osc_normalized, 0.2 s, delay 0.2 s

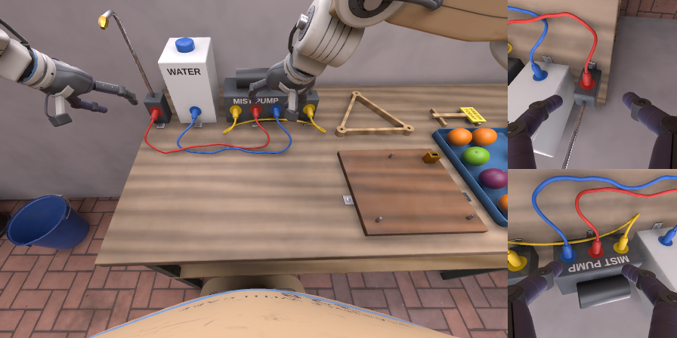R 520 -61 1006, 52 21 -83, -1 97 25, 69, tips 0 -43 146, 0 42 146. L 522 315 1006, 51 -21 -83, 0 97 -24, 69, tips 0 43 146, 0 -43 146. Base. Head -2 54. Camera 98 -1 1319, 58 -2 -82, -4 -100 0

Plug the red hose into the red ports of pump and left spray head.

[-0.060, -0.023, 0.056, -0.018, -0.003, 0.007, -0.10, 0.000, 0.000, 0.000, 0.000, 0.000, 0.000, -0.058, 0.017, 0.052, 0.025, 0.004, -0.014, -0.11, 0.000, 0.000, 0.000, 0.000, 0.000, 0.000, 0.000, 0.000, 0.000, 0.000, 0.000]
